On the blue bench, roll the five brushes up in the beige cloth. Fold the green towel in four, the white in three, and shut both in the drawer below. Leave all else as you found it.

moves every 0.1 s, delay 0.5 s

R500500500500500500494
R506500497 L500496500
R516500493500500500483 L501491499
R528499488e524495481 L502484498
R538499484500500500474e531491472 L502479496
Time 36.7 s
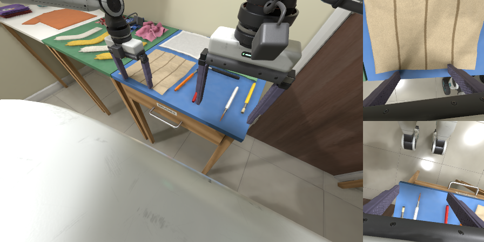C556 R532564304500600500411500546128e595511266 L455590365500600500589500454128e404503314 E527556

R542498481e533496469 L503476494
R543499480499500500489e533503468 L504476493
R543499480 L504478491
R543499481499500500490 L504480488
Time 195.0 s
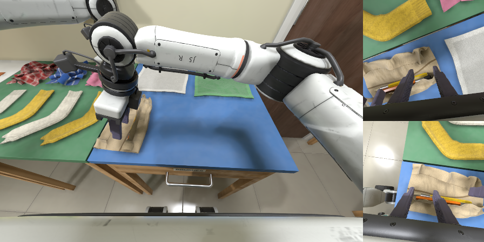C552 R458578308464593502506500600055e556529305 L455580347498600500532501595055e407506291 E500552

R526497504500500501506 L506499488500516499504e497497497
R526498504500500501500 L506499489499516499500
R526499504500500501505 L506499489499517500503
R525500505 L506500490499517500500
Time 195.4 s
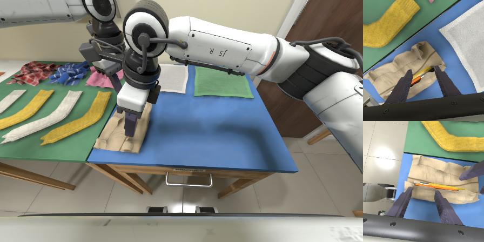C552 R469575309462592502506501600065e568530305 L458578343499600500555500584063e406506290 E500552

R525500505499500500504 L505500491500516500500
R526500505 L505500491500516500500
R526500505500500500505 L505501492500516500505
R525500506 L505501492500516500500
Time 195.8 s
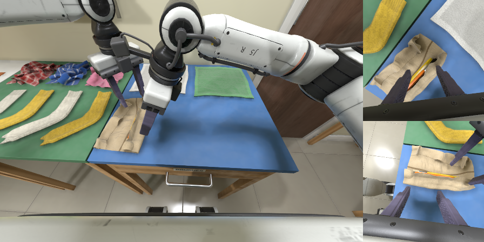C552 R480574311460592502506500600076e580531304 L460578338500600500574500567070e404506288 E500552

R525501507500500500505 L504501492500516500500
R525501507 L504502492499517500500e499499499
R525501507500500501504 L505503492499517500505
R525501508 L505503492500516500500
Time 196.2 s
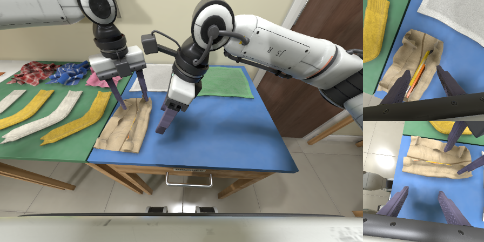C552 R492574314459591502506501600085e591533301 L463578334500600500588500547075e403507288 E500552

R525501508500500500504 L504503493500516500500
R523501507 L503503494500515500500
R520502507 L502504494500513500500
R516502506 L502508496500510500500
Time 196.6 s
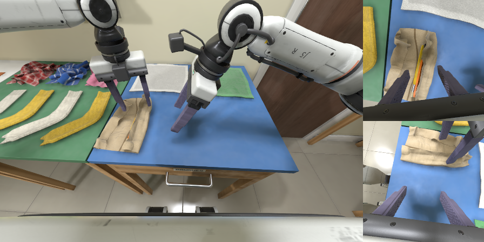C552 R503575317458591502506501600094e600535297 L465579331500600500597500523080e403507288 E500552

R511501504 L501511497500507500500
R505501502 L501508499500504500500
R502500500500500500503
R500500500 L500500500
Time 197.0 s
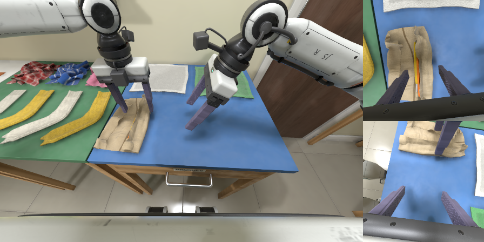C552 R513575320458591502506501600098e608536292 L466580328500600500600500501080e402508288 E500552

hold
hold
hold
hold
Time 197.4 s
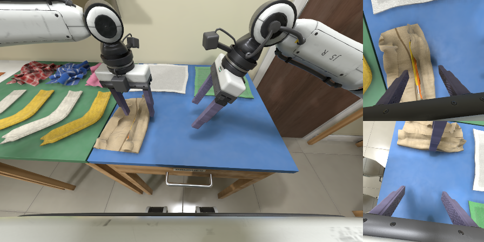C552 R516575321458591502506501600098e610536291 L466583327500600500600500493080e402510289 E500552

L500503500
L500508500
L500512500
L500514500
L500514500
L500513500e500503501
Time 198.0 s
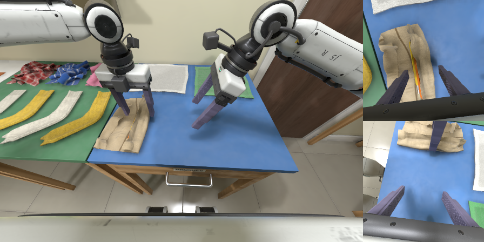C552 R516575321458591502506501600101e610536291 L466583327500600500600500494080e402510289 E500552

L500510500e501501501
L500506500
L500503500
hold
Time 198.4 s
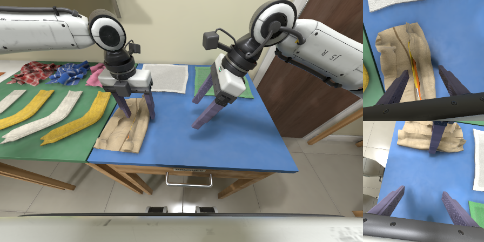C552 R516575321458591502506501600101e610536291 L466588327500600500600500494080e402513290 E500552

hold
L500500500
L500500500500500500491
L499500500
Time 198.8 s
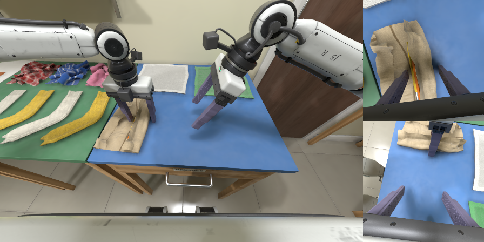C552 R515575321458591502506501600101e610536291 L466592327500600500600500494080e402513290 E500552

L498500500500500500486
L498500500
L498500500500500500481
L498500500
L498500501500500500496
L498500501
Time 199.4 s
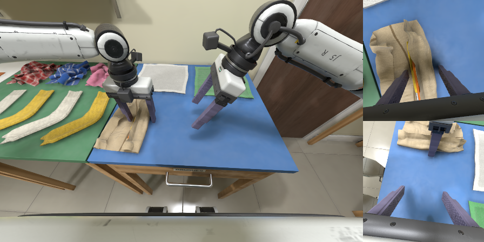C552 R515575321458591502506501600101e610536291 L466592327500600500600500494080e402513290 E500552

L497500500500500500496
hold
L498500500500500500496
L498500500
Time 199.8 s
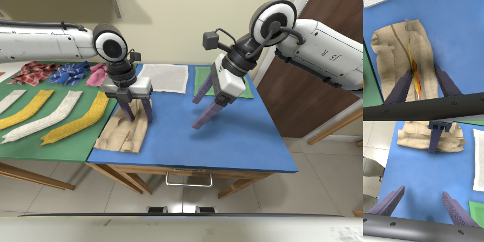C552 R516575321458591502506501600101e610536291 L465592327500600500600500494057e401514289 E500552

L497500500500500500496
hold
L498500501
hold
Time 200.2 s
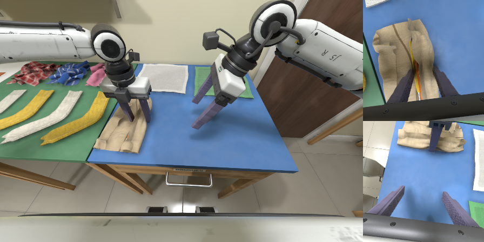C552 R516575321458591502506501600101e610536291 L464592327500600500600500494049e400514289 E500552

L499500500
hold
hold
hold
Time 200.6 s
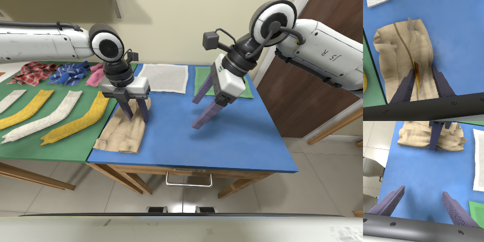C552 R516575321458591502506501600101e610536291 L463592327500600500600500493046e400514289 E500552

L500498500
L499496500500500500503
L499493500
L499491500500500501500
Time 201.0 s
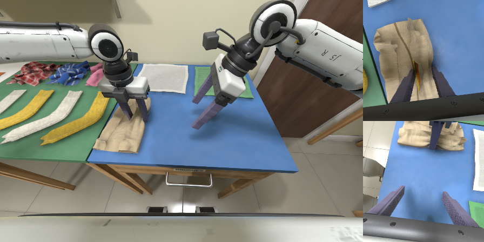C552 R516575321458591502506501600101e610536291 L463592327500600500600500494046e400514288 E500552

L499491500500500504500
L498492501500500507500
L498493501500500508500
L497494500500500508500
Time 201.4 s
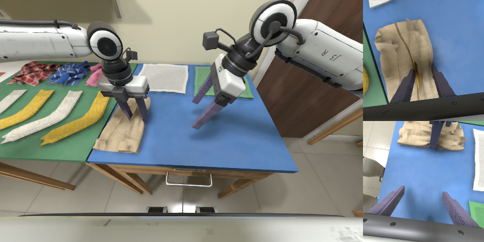C552 R516575321458591502506501600101e610536291 L463591327500600500600500494045e399513288 E500552

L497494500501500508500
L497495500501500508500
L497495500500500508500
L496495500500500508500
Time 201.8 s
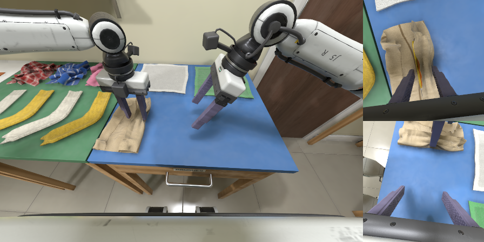C552 R516576321458591502506501600101e609536291 L462587328492600500599508494049e403510290 E500552

L494496500500500507500e511492502
L492498500500500507500
L491499500500500505500
L490499501501500504500
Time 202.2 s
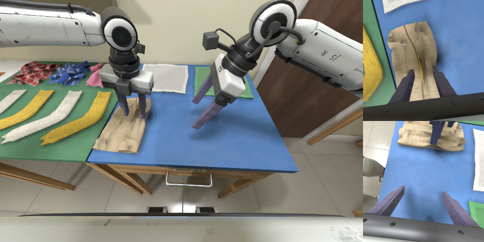C552 R516575321458591502506501600101e610536291 L461585328480598501598520494049e409508292 E500552

R500500500 L490499501501500503500
L491499501500500503500
L491500500
L491502500500500500500
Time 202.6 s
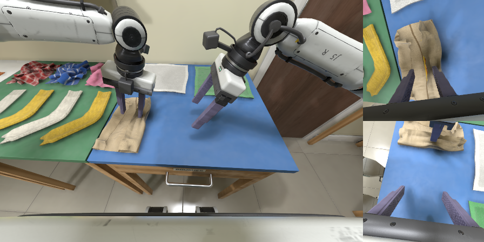C552 R515575321458591502506501600101e609536291 L457583328470595501595530494049e412505293 E500552

L491503500500500498500
L492504500500500497500
L494505500500500497500
L495506501500500496500
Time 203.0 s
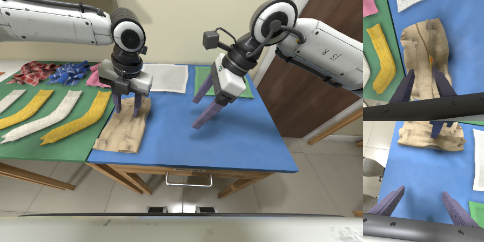C552 R516575321458591502506501600101e609536291 L453583328466594501594534494049e411505292 E500552

L496507501500500496500
L497506500499500496500
L499505500
L499504500500500498500
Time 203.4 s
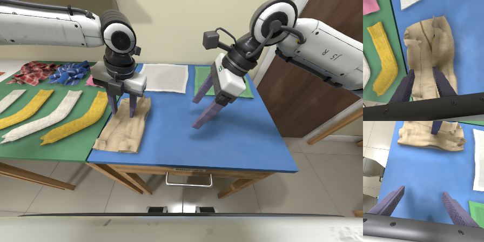C552 R516575321458591502506501600101e610536291 L450585328470595502595530494049e406506290 E500552

hold
hold
hold
hold
